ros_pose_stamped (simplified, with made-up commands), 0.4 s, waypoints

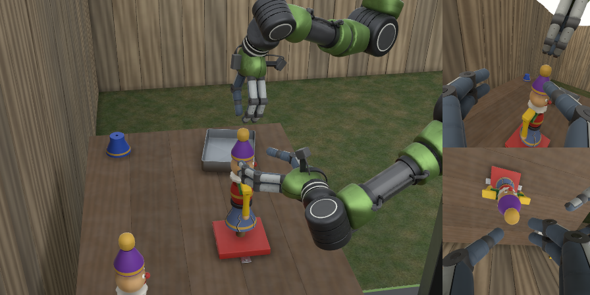R 554 -3 373, 13 18 -97, -30 94 14, 34, tips 0 -26 145, 12 25 146, -12 25 146. L 549 133 328, 62 -79 0, -79 -62 0, 75, tips 0 47 146, 12 -45 147, -12 -45 147. Base. Camera 788 1139 991, -13 -84 -52, -99 15 0
right_pose: {position: {x: 0.5536, y: -0.0034, z: 0.3726}, orientation: {x: -0.148, y: 0.983, z: 0.082, w: 0.077}}
right_gripper: {position: 0.0335}
right_thumb: {thumb_x: 0.0000, thumb_y: -0.0261, thumb_z: 0.1452}
right_index: {index_x: 0.0115, index_y: 0.0245, index_z: 0.1462}
right_middle: {middle_x: -0.0115, middle_y: 0.0245, middle_z: 0.1462}
left_pose: {position: {x: 0.5490, y: 0.1327, z: 0.3282}, orientation: {x: 0.634, y: -0.309, z: 0.637, w: 0.311}}
left_gripper: {position: 0.0753}
left_thumb: {thumb_x: 0.0000, thumb_y: 0.0471, thumb_z: 0.1457}
left_index: {index_x: 0.0115, index_y: -0.0453, index_z: 0.1470}
left_middle: {middle_x: -0.0115, middle_y: -0.0453, middle_z: 0.1470}
base: {forward: 0.0000, left: 0.0000, turn_left: 0.000}

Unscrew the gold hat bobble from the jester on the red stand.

right_pose: {position: {x: 0.5547, y: -0.0038, z: 0.3390}, orientation: {x: -0.049, y: 0.993, z: 0.074, w: 0.084}}
right_gripper: {position: 0.0339}
right_thumb: {thumb_x: 0.0000, thumb_y: -0.0264, thumb_z: 0.1452}
right_index: {index_x: 0.0115, index_y: 0.0248, index_z: 0.1463}
right_middle: {middle_x: -0.0115, middle_y: 0.0248, middle_z: 0.1463}
left_pose: {position: {x: 0.5485, y: 0.1330, z: 0.3284}, orientation: {x: 0.634, y: -0.309, z: 0.637, w: 0.311}}
left_gripper: {position: 0.0756}
left_thumb: {thumb_x: 0.0000, thumb_y: 0.0474, thumb_z: 0.1457}
left_index: {index_x: 0.0115, index_y: -0.0457, index_z: 0.1470}
left_middle: {middle_x: -0.0115, middle_y: -0.0457, middle_z: 0.1470}
base: {forward: 0.0000, left: 0.0001, turn_left: 0.000}
